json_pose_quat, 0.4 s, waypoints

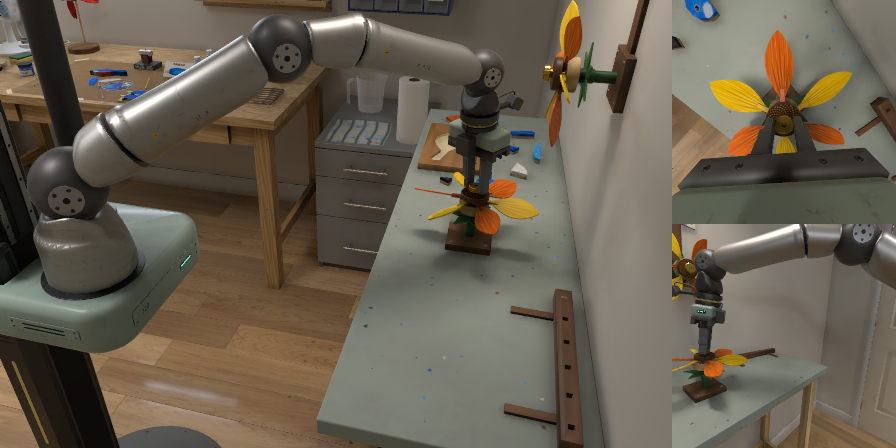R 642 384 135, 8 5 -100, 78 -62 3, 26. Camera 638 -639 658, -23 82 -53, 97 26 -1
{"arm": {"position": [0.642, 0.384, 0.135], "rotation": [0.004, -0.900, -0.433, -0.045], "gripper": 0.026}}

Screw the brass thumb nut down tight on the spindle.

{"arm": {"gripper": 0.036}}
